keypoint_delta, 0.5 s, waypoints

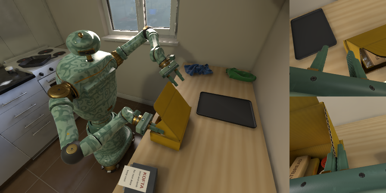R 46 558 402, 89 14 -43, -44 -1 -90, 2. L 174 453 671, 59 65 -48, -78 31 -55, 43. Base. Camera 670, -5 63 77, 100 7 0

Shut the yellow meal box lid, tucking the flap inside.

R500502500498501497502501505 L520417411422560560466551524 B500500500
